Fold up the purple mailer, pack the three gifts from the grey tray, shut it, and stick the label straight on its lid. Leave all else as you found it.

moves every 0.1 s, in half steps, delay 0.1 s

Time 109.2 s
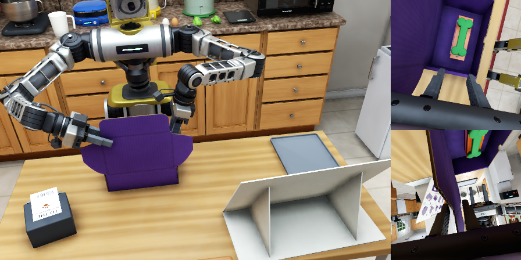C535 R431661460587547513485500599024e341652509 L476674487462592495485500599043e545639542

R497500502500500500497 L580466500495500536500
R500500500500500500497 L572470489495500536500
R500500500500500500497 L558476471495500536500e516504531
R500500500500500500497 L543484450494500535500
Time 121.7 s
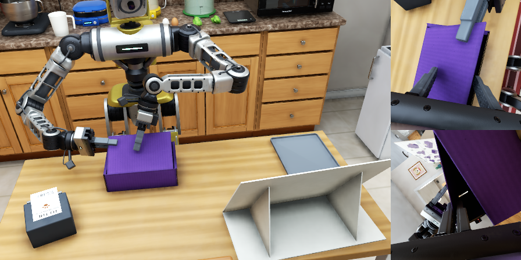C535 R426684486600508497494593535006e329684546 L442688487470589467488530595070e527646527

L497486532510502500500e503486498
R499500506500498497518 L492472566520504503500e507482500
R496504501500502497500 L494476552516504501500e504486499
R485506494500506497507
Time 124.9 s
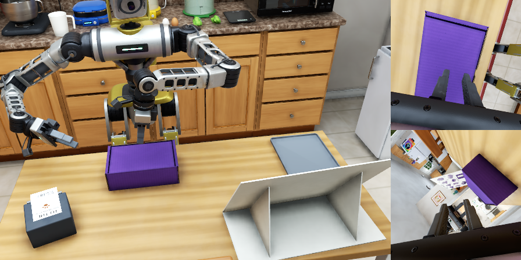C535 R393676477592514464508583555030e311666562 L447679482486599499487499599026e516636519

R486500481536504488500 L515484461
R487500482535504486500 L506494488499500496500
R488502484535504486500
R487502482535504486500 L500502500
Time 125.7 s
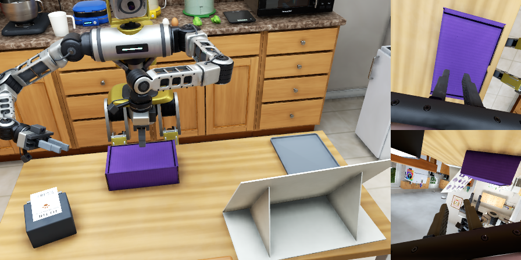C535 R387677469593515466526540588030e310662555 L449677477493600499487500599026e512633518

R487502482535504486500
R488502481535504486500
R488502481536504488500
R486500481536504488500
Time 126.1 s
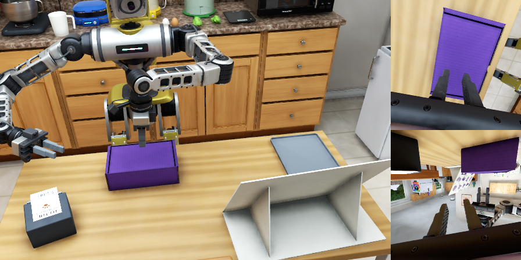C535 R385677465593514467531512594030e311662552 L449677477493600499487500599026e512633518

R486500481535504486500
R487502482535504486500
R487502482535504486500
R487500482535506486500
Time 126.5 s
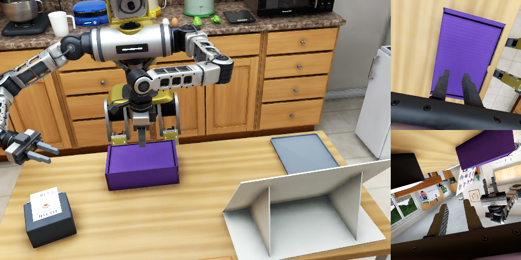C535 R381677461594513468534480592030e312662548 L449677477493600499487500599026e512633518

R487500482536506488500
R487502482536504488500
R487502482535504486500
R487504482535504486500
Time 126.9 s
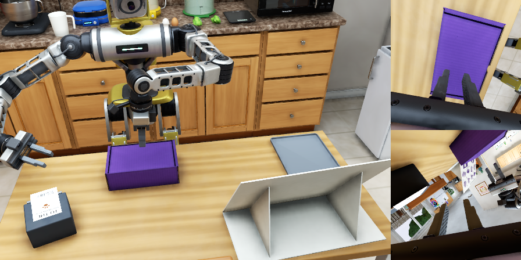C535 R378678457594512468534453582030e313661545 L449677477493600499487500599026e512633518

R487504482535504486500
R487504480536504488500
R488506481536504488500
R487508482535504486500
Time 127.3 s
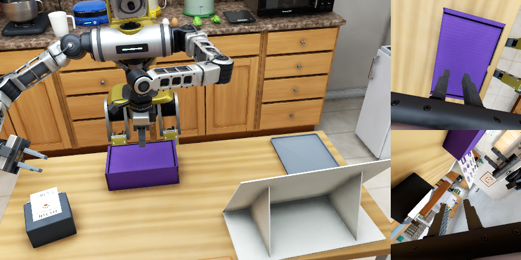C535 R376679453594512468531433567030e315662542 L449677477493600499487500599026e512633518

R487512482535506486500
R486514481536504488500
R486514481536504488500
R487518482535504486500
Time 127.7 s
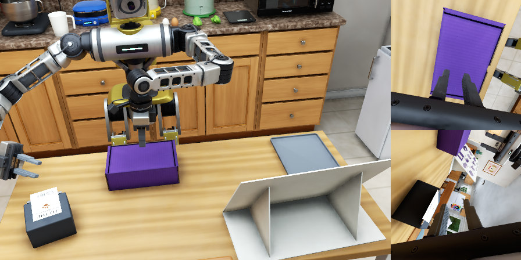C535 R372682449594510468524413542030e317663538 L449677477493600499487500599026e512633518

R487524482535506486500
R486526481536506488500
R488530481536504488500
R488532481535504486500
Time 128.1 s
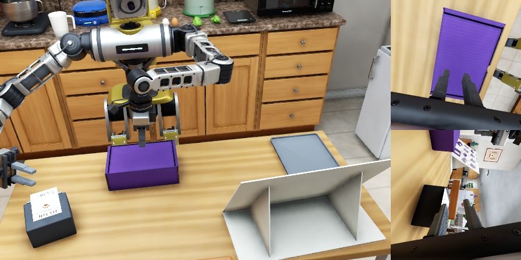C535 R369687446594510467517403520030e321665533 L449677477493600499487500599026e512633518

R487534482535504486500
R487532482533504488500
R492520489522502493500
R499506496
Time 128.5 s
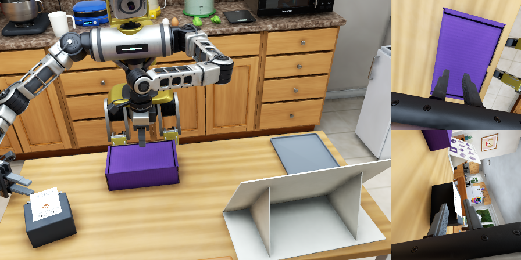C535 R367693442594509467508400497030e326666528 L449677477493600499487500599026e512633518

R500500500
hold
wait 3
R500500503
hold
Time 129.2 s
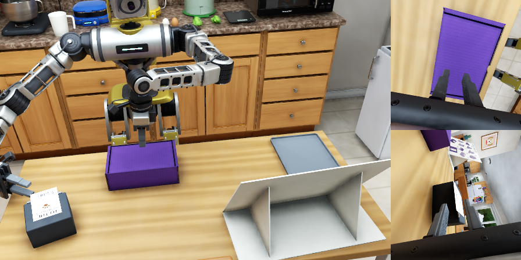C535 R367693443594509467508400497030e326666528 L449677477493600499487500599026e512633518

hold
hold
R526502491500500500497
R547504482500500500492
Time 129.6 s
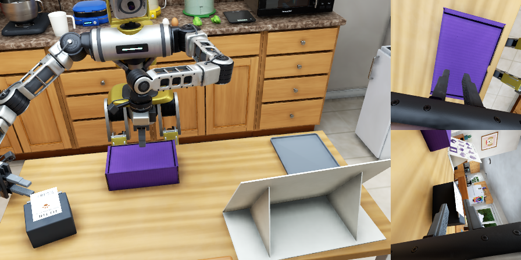C535 R369693442594509467508400497027e327667528 L449677477493600499487500599026e512633518

R551504481
R542502486
R524502492
hold
